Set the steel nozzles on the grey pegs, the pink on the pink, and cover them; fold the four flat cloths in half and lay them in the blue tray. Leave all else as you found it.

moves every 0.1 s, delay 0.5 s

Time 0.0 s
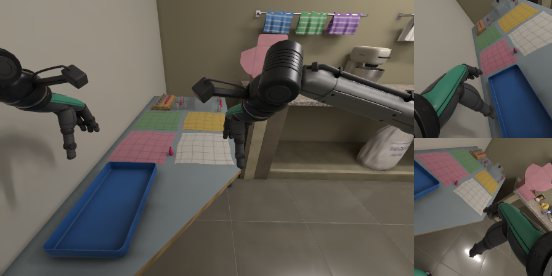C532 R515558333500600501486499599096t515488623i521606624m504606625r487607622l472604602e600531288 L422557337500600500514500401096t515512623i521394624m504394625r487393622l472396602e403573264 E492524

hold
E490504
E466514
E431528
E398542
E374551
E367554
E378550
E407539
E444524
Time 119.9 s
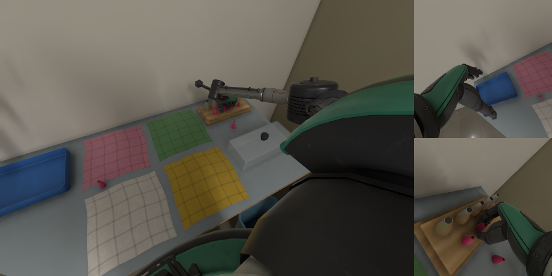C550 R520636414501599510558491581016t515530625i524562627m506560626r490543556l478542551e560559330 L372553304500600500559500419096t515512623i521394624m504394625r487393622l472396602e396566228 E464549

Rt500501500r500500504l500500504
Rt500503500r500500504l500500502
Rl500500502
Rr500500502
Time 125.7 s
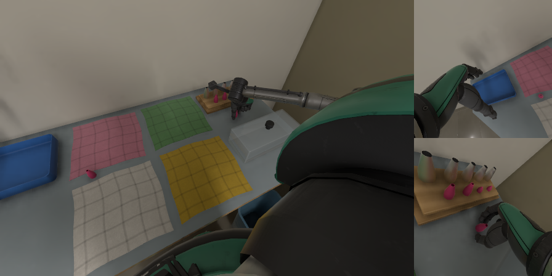C551 R535628389500600500548500588031t515524624i524569625m506569626r490540566l479539560e588555316 L374551301500600500559500419096t515512623i521394624m504394625r487393622l472396602e397567227 E464549

Rt500504500i500494500m500494500
Rt500501499i499498499m500499499
Rt501506498i499497499m500498498r500500499l500500499
Rt501511497i499497498m500497498r500500497l500500497
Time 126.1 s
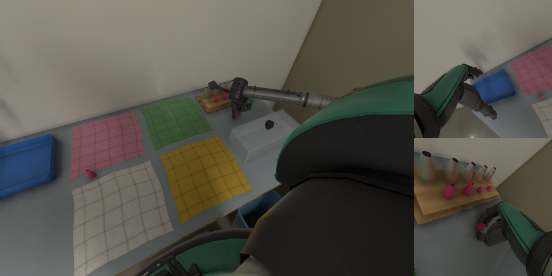C551 R535628389500600500548500588017t515530624i524563626m506561626r490540566l479539560e588555316 L374551301500600500559500419096t515512623i521394624m504394625r487393622l472396602e397567227 E464549

Rl501500497
Rt501509498i499495499r500500497
Ri499495499m500496498r500500497l501501497
Rr500500497
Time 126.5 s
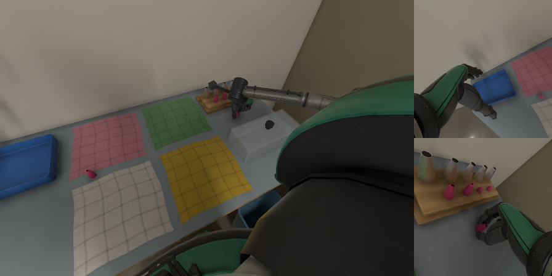C551 R535628389500600500548500588015t515529625i524560626m506559626r490540566l479539560e588555316 L374551301500600500559500419096t515512623i521394624m504394625r487393622l472396602e397567227 E464549

hold
R500499500r500500497l500500498
R500495500t500505499i499496499m499497499
R500489500r500501498l500501499
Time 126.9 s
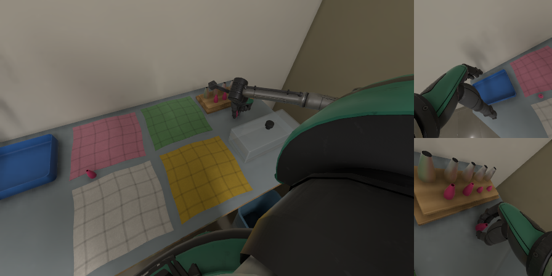C551 R535628389500600500548500588014t515532624i524561626m506559625r490540563l479539556e588555316 L374551301500600500559500419096t515512623i521394624m504394625r487393622l472396602e397567227 E464549

R500481500m500498499
R500476500t501506498r499502500l500501500
R500473502
R500474507
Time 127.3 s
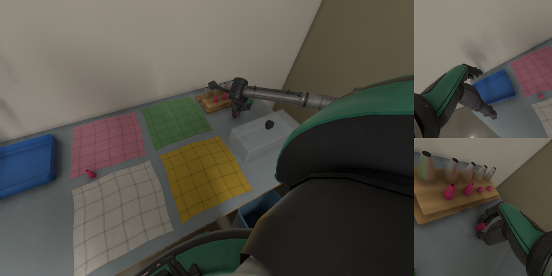C551 R535628389500600500548500588014t515531624i524561626m507559625r490540559l479540553e588555316 L374551301500600500559500419096t515512623i521394624m504394625r487393622l472396602e397567227 E464549

R499480519500503500500
R498488529500505500500
R498494536500506500500t501507498m500497499
R499496539501505500500r500501499
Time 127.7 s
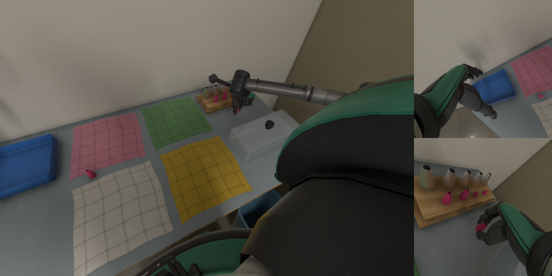C551 R535619390500600500548500588014t515531624i524561626m506559625r490541558l479541553e590552316 L374551301500600500559500419096t515512623i521394624m504394625r487393622l472396602e397567227 E464549

R499498539501506500500t501508498i499495498l500500499
R499498537501506500500m499496499r500501498
R498500530501505500500l500501499
R499504521
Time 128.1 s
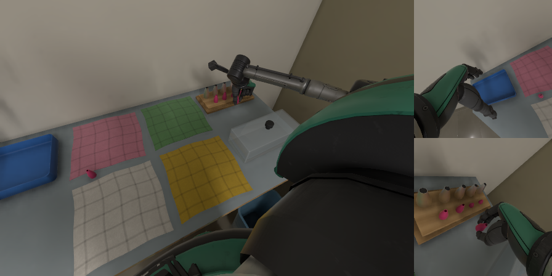C551 R534613398500600500552500586014t515531624i524561626m506559625r490542558l478541553e587553319 L374551301500600500559500419096t515512623i521394624m504394625r487393622l472396602e397567228 E464549

R500508511
R501508504
R500505500
R500502500
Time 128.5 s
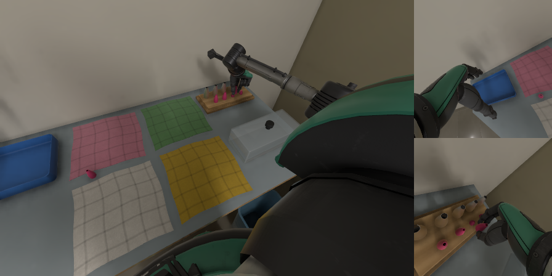C551 R534612413499600499558501581014t515531624i524561625m506559625r490543557l478541552e574559324 L374551301500600500559500419096t515512623i521394624m504394625r487393622l472396602e397567227 E464549

hold
R500500500
hold
R500501499
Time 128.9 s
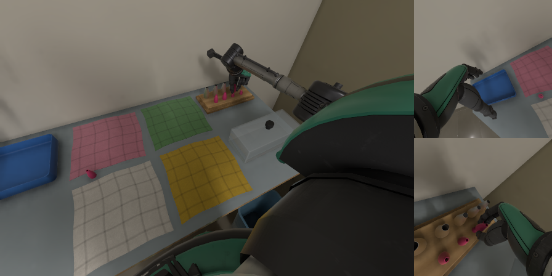C551 R534615417500600500559500581013t515531624i524561625m506558625r490543557l478542551e568561326 L374551301500600500559500419096t515512623i521394624m504394625r487393622l472396602e397567227 E464549

R500502499501500499500
R500504499502500497500
R500506499502500497500
R500508499502500497500
R500508500
R500508500t500508499l500500499e498499501
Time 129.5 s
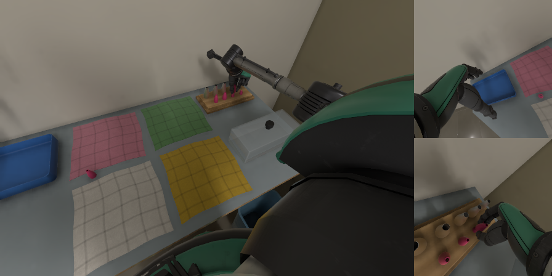C551 R533616417500600500559500581013t515531624i524561625m506558625r490543557l478542551e568561326 L374551301500600500559500419096t515512623i521394624m504394625r487393622l472396602e397567227 E464549

R500507500
R500506500
R500505500
R501503500
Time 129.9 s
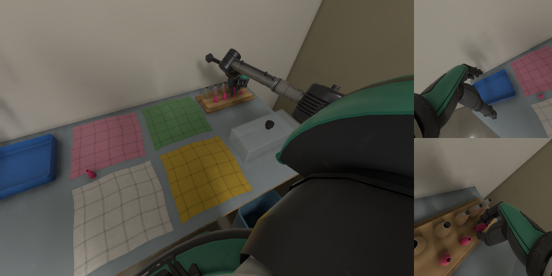C551 R534619417504600503559495581013t515531624i524561625m506558625r490543557l478542551e567562325 L374551301500600500559500419096t515512623i521394624m504394625r487393622l472396602e397567227 E464549

hold
hold
Rt500506498i500497499m500498499
Rt500502500i500499500m500499500
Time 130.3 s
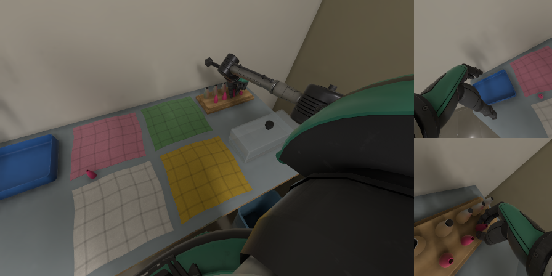C551 R533621417504600503559495581014t514531625i524561625m506558625r490543556l478542551e567562326 L374551301500600500559500419096t515512623i521394624m504394625r487393622l472396602e397567227 E464549

Rt500499500i500501500m500501500
Rt500499500i500501500m500501500
Rt500498500i500502500m500502500
Rt500497500i500502500m500502500
Rt500493500i500505500m500507500r500499501l500499501
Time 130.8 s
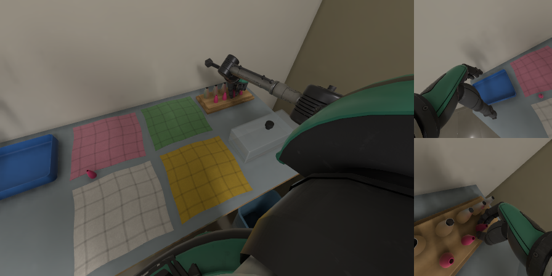C551 R533622417504600503559495581014t514531625i524561625m506558625r490543556l478542551e567562326 L374551301500600500559500419096t515512623i521394624m504394625r487393622l472396602e397567227 E464549

Rt500492500i500505500m500507500r500498504
Rr500499504l501498505
Rt501494500r500497504l501499504
Rr500499505l501499506
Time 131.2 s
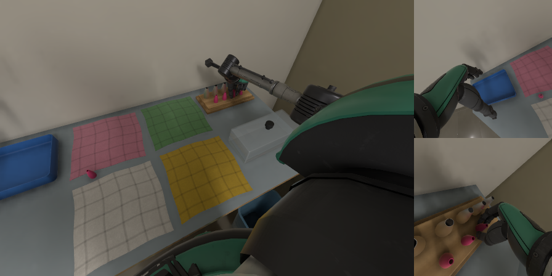C551 R534622417504600503559495580017t514530625i524563626m506561626r490543556l478542551e567562326 L374551301500600500559500419096t515512623i521394624m504394625r487393622l472396602e397567227 E464549

hold
Rt501497501r500501503l501499503
Rr500500502
Rt501498501l500500501
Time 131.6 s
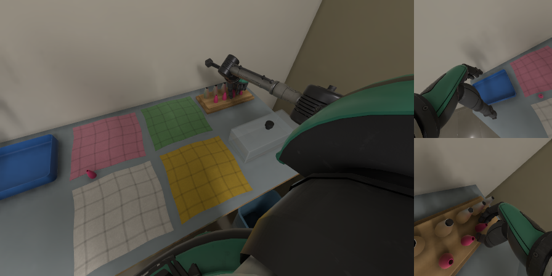C551 R534622417504600503559495580027t514525624i524568626m506568626r490541560l478540553e567562326 L374551301500600500559500419096t515512623i521394624m504394625r487393622l472396602e397567227 E464549

Rr500500501
R499499500
R499494500
R499487500t500499501
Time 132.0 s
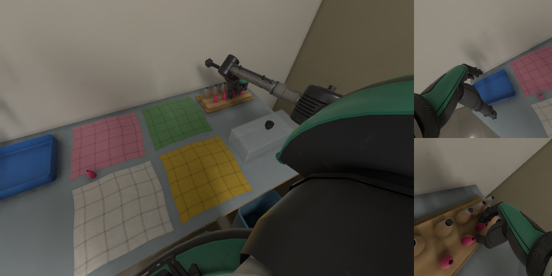C551 R534622417504600503559495580030t515523624i524568626m506568626r490540565l479539559e567562326 L374551301500600500559500419096t515512623i521394624m504394625r487393622l472396602e397567227 E464549

R500480500t500502500
R499477497t499503500
R497477493
R492480486499498501500t500499500i500502500m501503500
R487485477499494501500
R482491467498491501500i500502500
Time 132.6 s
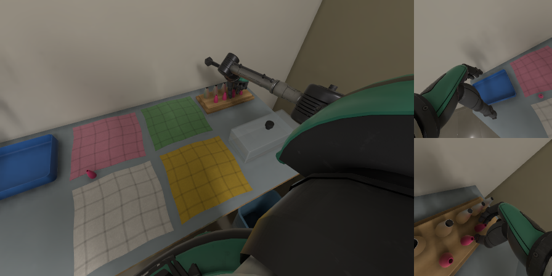C551 R533619417504600503559495580031t516522625i524568626m506568626r490540566l479539560e568561326 L374551301500600500559500419096t515512623i521394624m504394625r487393622l472396602e397567227 E464549

R478493461498490501500
R476494458498489502500
R476494457498489502500
R474496459497490502500e511494496
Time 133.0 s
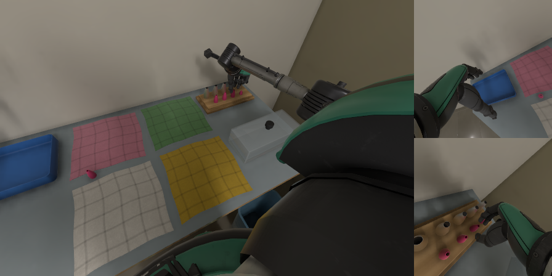C551 R531610413503600503558496582031t515524625i524569626m506570626r490540566l479539560e572559325 L374551301500600500559500419096t515512623i521394624m504394625r487393622l472396602e397567227 E464549

R471497462497491501500
R466499466498491501500
R462500469499490500500
R460502472499490500500
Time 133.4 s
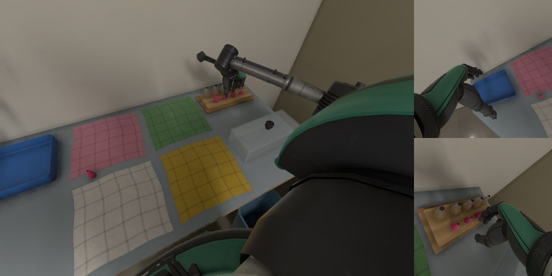C551 R523607398501600502545497589033t515523625i524571626m507571626r490540566l479539560e580557321 L374551301500600500559500419096t515512623i521394624m504394625r487393622l472396602e397567227 E464549

R459502473499491500500
R459502474500491500500
R458501473500491500500e477512505
R459501473500491500500
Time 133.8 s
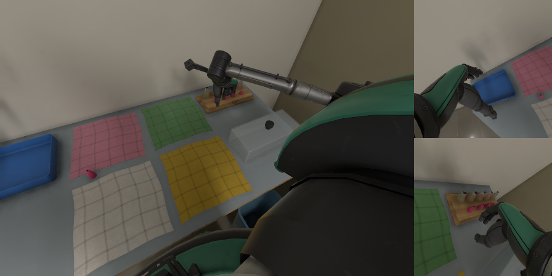C551 R511606383500600500534500594033t515523625i524571626m507571626r490540566l479539560e580558321 L374551301500600500559500419096t515512623i521394624m504394625r487393622l472396602e397567227 E464549

R458501473500491501500
R458502473500491500500
R459501473500491500500
R459502473500491500500
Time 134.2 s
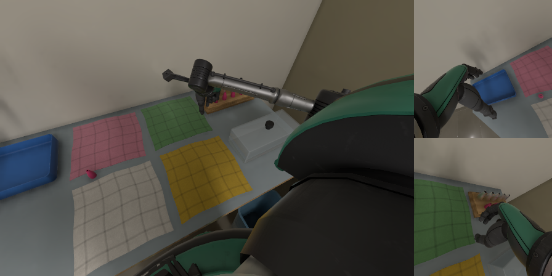C551 R494606372500600500521500598033t515523625i524571626m507571626r490540566l479539560e571564323 L374551301500600500559500419096t515512623i521394624m504394625r487393622l472396602e397567227 E464549

R459502473500490501500e470507501
R459502473500491500500e468506500
R459501473500491500500e467505499
R459501472500491500500
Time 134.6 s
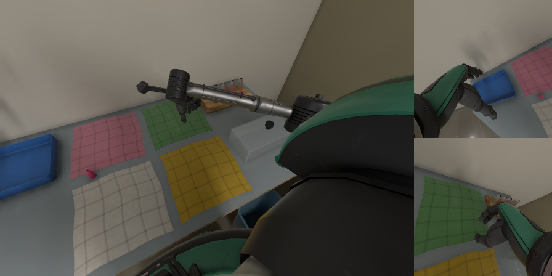C551 R480607362500600500510500599033t515523625i524571626m507571626r490540566l479539560e562568324 L374551301500600500559500419096t515512623i521394624m504394625r487393622l472396602e397567227 E464549

R459501473500491501500
R459501473500491501500
R458501473500491500500
R459501473500491500500e465499493
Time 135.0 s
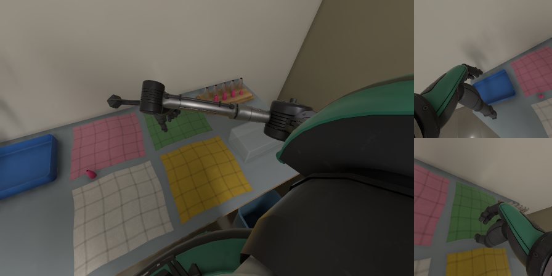C551 R463608351500600500497500600033t515523625i524571626m507571626r490540566l479539560e550572324 L374551301500600500559500419096t515512623i521394624m504394625r487393622l472396602e397567227 E464549

R459501473500491500500e466498493
R459501474500491501500e467497491
R459502473500491501500
R459501473500491501500
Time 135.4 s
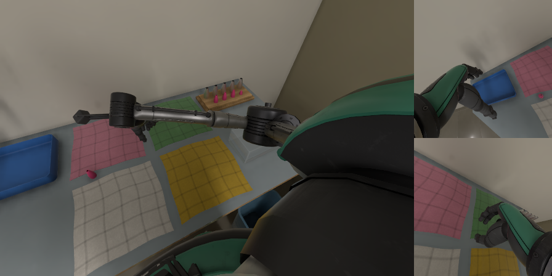C551 R445608339500600500483500599033t515523625i524571626m507571626r490540566l479539560e532575321 L374551301500600500559500419096t515512623i521394624m504394625r487393622l472396602e397567227 E464549

R459501473500491500500
R462501476500491501500
R469502479500492501500
R478507485500494501500
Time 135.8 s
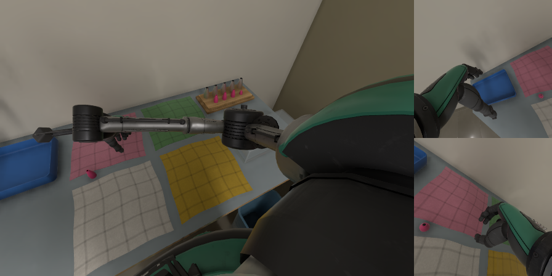C551 R430609329500600500473500596033t515523625i524571626m507571626r490540566l479539560e521574319 L374551301500600500559500419096t515512623i521394624m504394625r487393622l472396602e397567227 E464549

R485513490e489498492
R491517494
R496516497
R500512499
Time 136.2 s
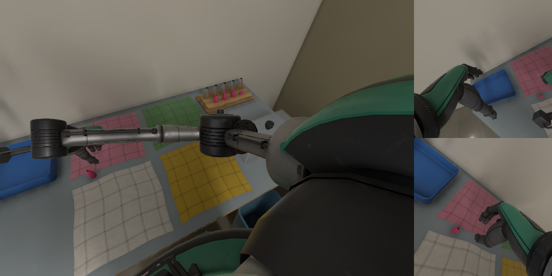C551 R412610317500600500459500591033t515523625i524571626m507571626r490540566l479539560e506572311 L374551301500600500559500419096t515512623i521394624m504394625r487393622l472396602e397567227 E464549

hold
hold
hold
hold
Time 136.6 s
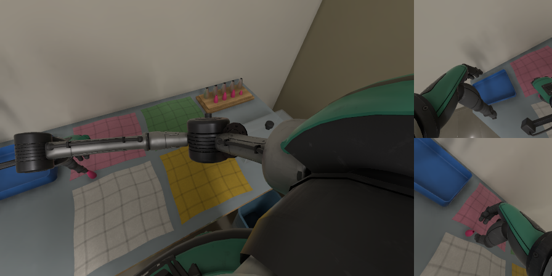C551 R406615313500600500456500590033t515523625i524571626m507571626r490540566l479539560e502572308 L374552301500600500559500419096t515512623i521394624m504394625r487393622l472396602e397567227 E464549

R500503499
R501507499500499500500
R501512498
R502515498
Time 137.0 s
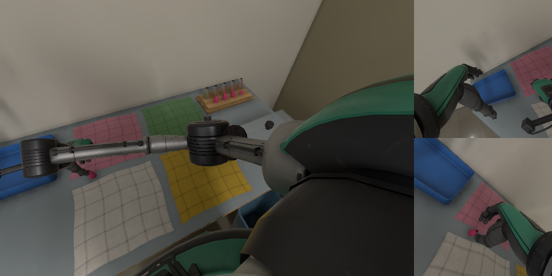C551 R406617313499600500456500590033t515523625i524571626m507571626r490540566l479539560e503573307 L374552301500600500559500419096t515512623i521394624m504394625r487393622l472396602e397567227 E464549

R501516497
R501516498500500499500
R501513498
R501510498
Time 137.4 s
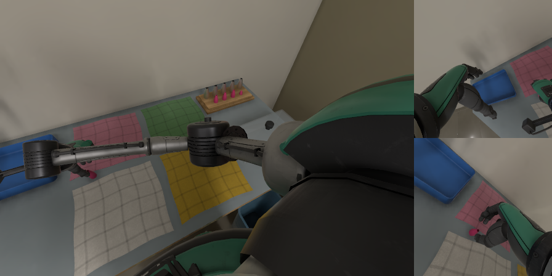C551 R406619313500600500455500589033t515523625i524571626m507571626r490540566l479539560e503573307 L374552301500600500559500419096t515512623i521394624m504394625r487393622l472396602e397567227 E464549

R501505499
R501502500
hold
hold
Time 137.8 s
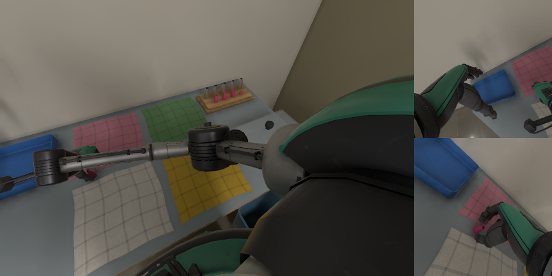C551 R407626312500600500455500589033t515523625i524571626m507571626r490540566l479539560e503575306 L374552301500600500559500419096t515512623i521394624m504394625r487393622l472396602e397567227 E464549

Rt500505500i500496500m499496500
Rt500507500i500494500m500494500
Rt499507500i500494500m500494500
R500500500t499507499i500494499m500494499
Rt500507499i500494499m500493499
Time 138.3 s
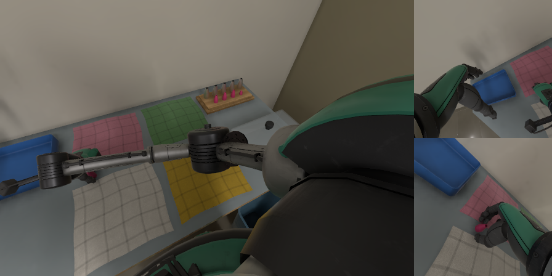C551 R407627312500600500455500589033t515523625i524571626m507571626r490540566l479539560e504576305 L374552301500600500559500419096t515512623i521394624m504394625r487393622l472396602e397567227 E464549

Rt500506500i500494500m500494500
Rt501500500i499501500m500495500
Rt500503499i499499499m500499499
Rt501509498i499495499m500496499r500500499l500500499
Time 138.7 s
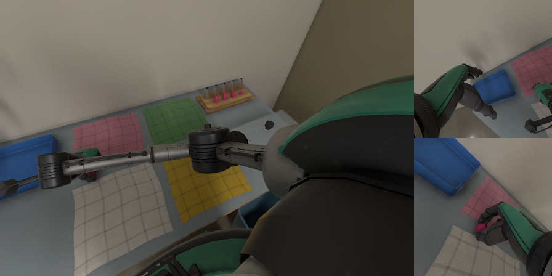C551 R407627312500600500455500589022t515528625i524565626m507565626r490540566l479539560e503576305 L374552301500600500559500419096t515512623i521394624m504394625r487393622l472396602e397567227 E464549

Rt501511497i499493499m500496498r500500497l501500497
Rt501509498i499494499
Rr500500497l501500497
Rr500500497
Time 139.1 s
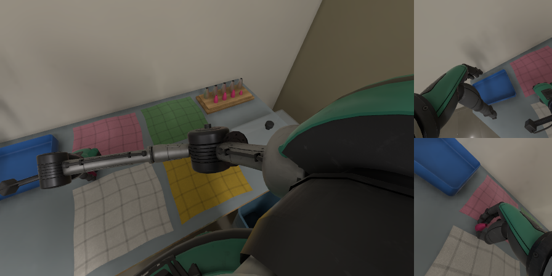C551 R407627312500600500455500589015t515531625i524563626m507559626r490540566l479539560e503576305 L374552301500600500559500419096t515512623i521394624m504394625r487393622l472396602e397567227 E464549

Rr500500497l500500498
hold
hold
R500494500r500501499l500501499
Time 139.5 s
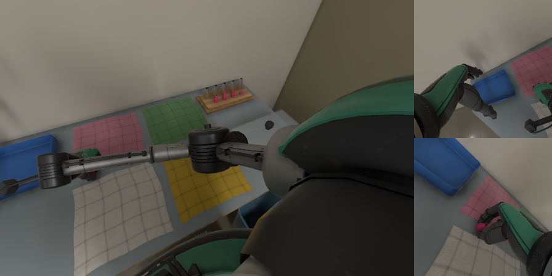C551 R407627312500600500455500589013t515532625i524562626m507559625r490540563l479539556e503576305 L374552301500600500559500419096t515512623i521394624m504394625r487393622l472396602e397567227 E464549

R500487500
R500479500
R501475501r500501499l500501499e500492509
R507473504
R513475508
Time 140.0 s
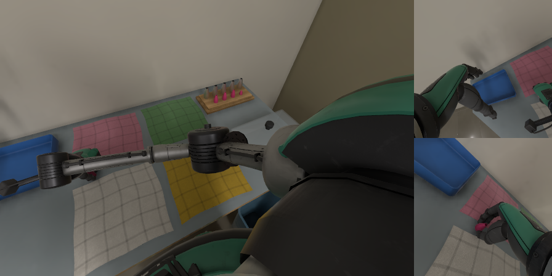C551 R407627312500600500455500589013t515532625i524562626m507559625r490540560l479539554e503576305 L374552301500600500559500419096t515512623i521394624m504394625r487393622l472396602e397567227 E464549

R521483513500503500500
R527492518500507500500t501510497r499501499
R534497522500509500500t501511497i499494498m499496498l500500499
R538497524500509500500r500501498
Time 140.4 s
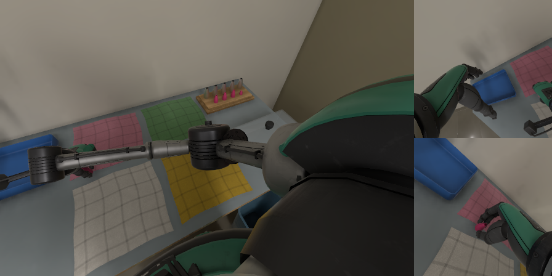C551 R407620312500600500455500589013t515532625i524562626m507559625r490541559l479540554e503574307 L374551301500600500559500419096t515512623i521394624m504394625r487393622l472396602e397567227 E464549

R540497526500508499500r500501498l500501499e533501515
R540498526500508499500m500496499l500501499e533500514
R540497526500508499500i499493498e533499513
R540497525499508500500e534500511
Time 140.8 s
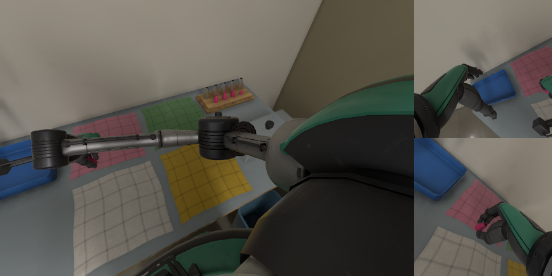C551 R416613318500600500461500592013t515532625i524562626m507559625r490542558l478541553e512574313 L374551301500600500559500419096t515512623i521394624m504394625r487393622l472396602e397567227 E464549

R540497525500508500500
R540497526500508500500
R541497526500508499500
R540497526500509499500
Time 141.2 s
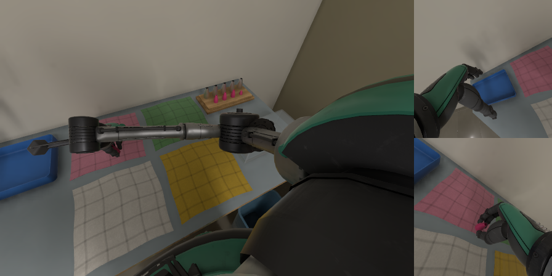C551 R432612329500600500471500596012t515532625i524562626m506558625r490543556l478542551e526575319 L374551301500600500559500419096t515512623i521394624m504394625r487393622l472396602e397567227 E464549

R540497526500509499500
R540497526500508500500e533490504
R540497526500508500500e534488504
R540497525500508500500
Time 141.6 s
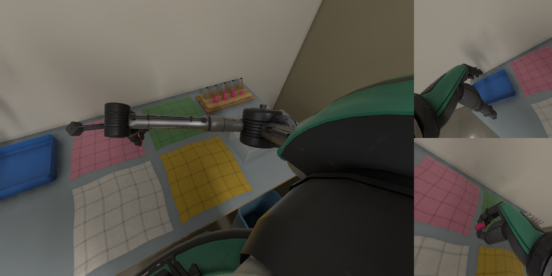C551 R448611339499600500482500598012t515532625i525562626m506558625r490543556l478542551e540575322 L374551301500600500559500419096t515512623i521394624m504394625r487393622l472396602e397567227 E464549

R540497525500508500500
R540496526500508500500
R540496526500508499500
R540497526500509499500
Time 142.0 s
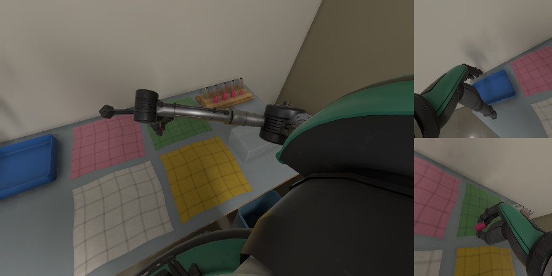C551 R463610349500600500493500600012t515532625i525562626m506558625r490543556l478542551e550573323 L374551301500600500559500419096t515512623i521394624m504394625r487393622l472396602e397567227 E464549

R540497526500509500500
R540497526500508500500e526482497
R540496526500508500500
R541497526500508500500
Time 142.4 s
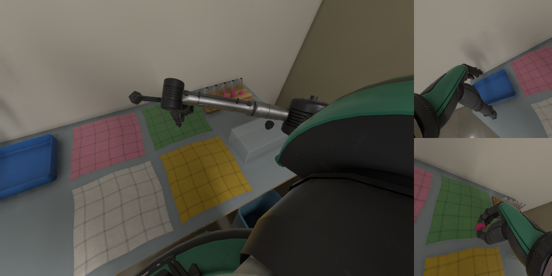C551 R479609359499600500504500600012t515532625i525562626m506558625r490543556l478542551e564568323 L374551301500600500559500419096t515512623i521394624m504394625r487393622l472396602e397567227 E464549

R541497526500508500500
R540496526500508500500
R540496526500509500500
R540497526501509500500
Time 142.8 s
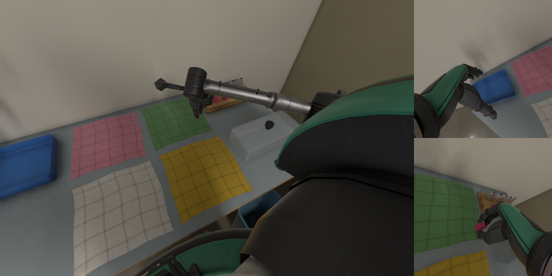C551 R495608370500600500515500599012t515532625i525562626m506558625r490543556l478542551e574562322 L374551301500600500559500419096t515512623i521394624m504394625r487393622l472396602e397567227 E464549

R539497525501509500500t502509498i498493498m500499500
R536497526500509500500t502508498
R533498531500509499500r500500501l501499501
R528500536500508499500m500500499r500499501
